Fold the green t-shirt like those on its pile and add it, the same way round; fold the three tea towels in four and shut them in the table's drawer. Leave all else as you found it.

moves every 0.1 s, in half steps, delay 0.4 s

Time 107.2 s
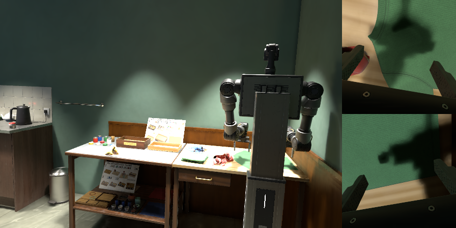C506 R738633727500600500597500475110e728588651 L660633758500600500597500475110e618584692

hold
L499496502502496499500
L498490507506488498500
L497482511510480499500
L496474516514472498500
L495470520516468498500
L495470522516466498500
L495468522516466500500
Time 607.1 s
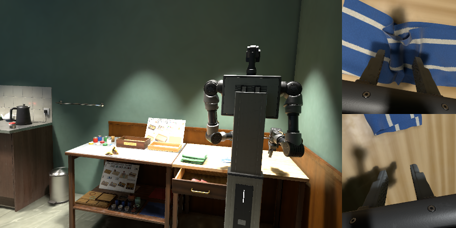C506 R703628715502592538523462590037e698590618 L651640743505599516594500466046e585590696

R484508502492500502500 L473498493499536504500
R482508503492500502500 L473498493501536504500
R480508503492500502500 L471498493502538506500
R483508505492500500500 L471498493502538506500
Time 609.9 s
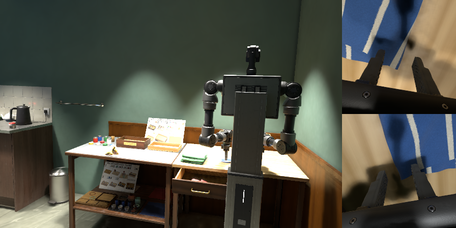C506 R680644719497600504525497597040e699592642 L622646736502600502475503403046e571592675

R507518502496494499500 L492512508497504503500
R505518503 L492512508499504502500
R502516501498498499500 L495514503
R502514499 L498514501
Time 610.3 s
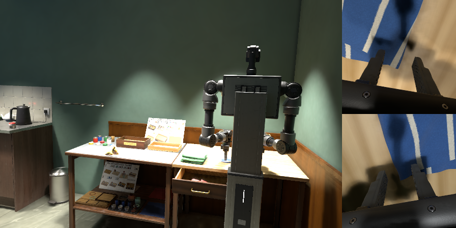C506 R681646720498600503524498597040e699592642 L621647737502600502474502403046e571592675

R500514500 L499516498
R500512500 L502514499
hold
hold
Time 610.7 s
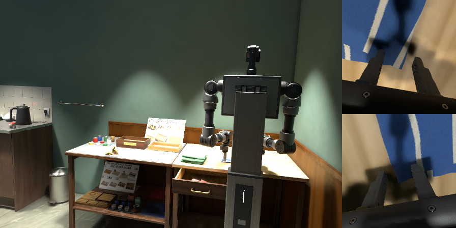C506 R682650720498600500522500598040e698592644 L619649738501600501472501404046e572592676

R500500500
hold
hold
R500502500 L498502501
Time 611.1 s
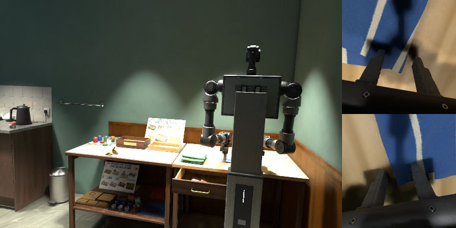C506 R682651720498600500522500598040e697592644 L620652738501600501472501404046e572592676

R500504500 L498504501
R500506500 L500506500
R500506500 L502506499
R500506500 L502506499
R500506500500500500496 L500504500500500500494
R500508500
hold
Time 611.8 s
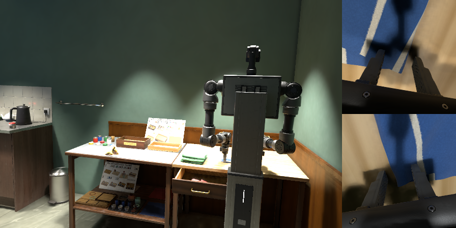C506 R682652720498600500522500598040e697592644 L619652738501600501472501404046e572592676

L500504500
R499506498498500501495 L500504500498500501494
hold
R501506496498500501494 L499506498498500501494
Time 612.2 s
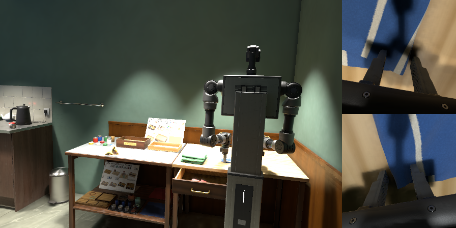C506 R682653720498600501522499598036e697592644 L620653738501600501472501404041e572592676

hold
R501506496498500501494 L499504498500500500494
R499506498
R499506498498500501494 L499506498498500501494
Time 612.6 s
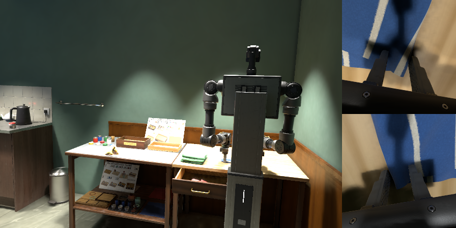C506 R682653720499600501522499598032e697592644 L620653738501600501472501404035e573592676

hold
R501506498498500501495 L498506499498500501494
hold
R499506498498500501496 L499504498498500501495
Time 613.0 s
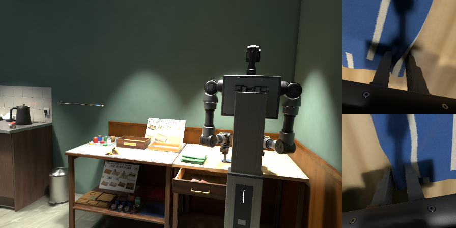C506 R682653720499600501522499598021e697592644 L620653738501600501472501404024e572592676

L499506498
R499506498498500501497 L499506498498500501495
hold
hold
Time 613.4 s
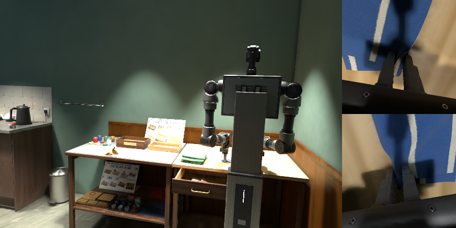C506 R682653720499600501521499598013e697592644 L620653738501600501472501404015e572592676

R502506499500500500500
R502506499500500500497
hold
hold
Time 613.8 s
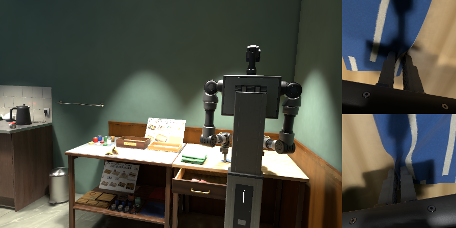C506 R681653720498600501521500598007e697592644 L620653738501600501472501404014e573592676

hold
R502506499500500500497
hold
hold
R503498503498502501504 L498496501500498500500
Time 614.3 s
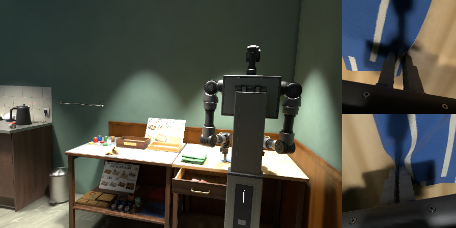C506 R681653720498600501521499598004e697592644 L620653738501600501472501404014e573592676

R504488507500504500500 L496486501499496498500
R508476514502506499500 L495474505499494498500
R509468518502506499500 L494464510501494498500
R508464521506504498500 L494462516506496498500
R506464521508502500500 L493464522508500498500
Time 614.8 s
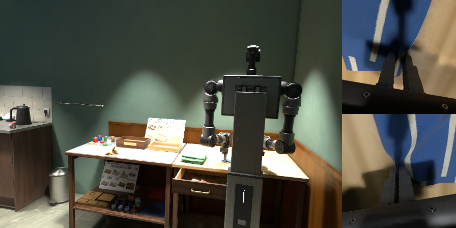C506 R682652720498600501522499598003e697592644 L619653738501600501472501404014e572592676

R507464519510500499500 L494464524509500496500
R506464521510500499500 L494464524509500496500
R508464521512500499500 L494464524512500497500
R508464523510500499500 L494464526512500497500
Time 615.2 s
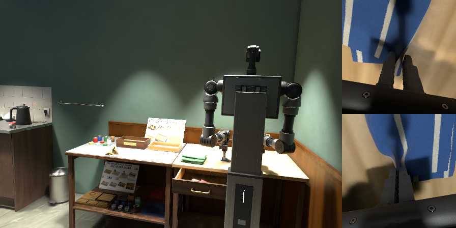C506 R683646724499600503525497597003e698592646 L618646740502600502476503403013e572592675

R509466525510500499500 L496466526509500496497
R507466527510500499500 L499466527507500496500
R507468527508500500500 L500468531508500498500
R508468529508498500500 L502468531508500498497
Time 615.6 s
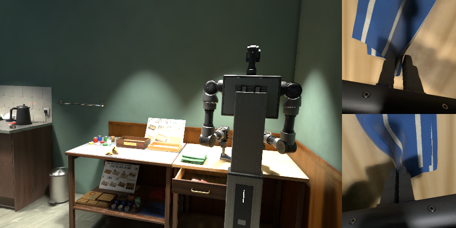C506 R684640727499600510525491596003e701592646 L617640744505600508476509403013e570592677

R508468529508498500500 L502468531508500498500
R507468527508500500500 L502468531508500498500
R507468527508500500500 L500468531508500498504
R508468529510500497500 L500468531510500497500
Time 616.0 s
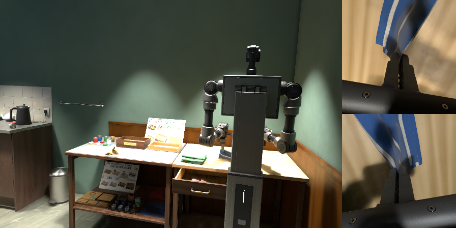C506 R686632733499598517525483595003e702592649 L617632751507599515476517404004e570592679

R509470533508500498500 L502470532508500498500
R511474532508500498500 L505472534508500498500
R509474535506500500500 L507474535506500498500
R509476535506500498500 L505476536506500498500
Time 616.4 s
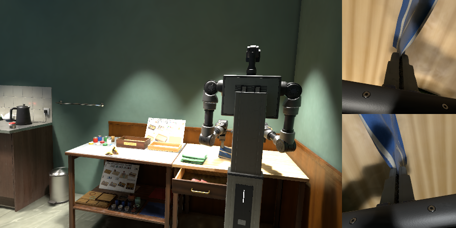C506 R687626738499597522525479595003e702592653 L617626756509598520476522405003e571592683

R510476537506500498500 L506476538506500498500
R509478535506500498500 L505478536506500498500
R508480529506500498500 L506482530506500498500
R505486519504500499500 L503488518504500499500
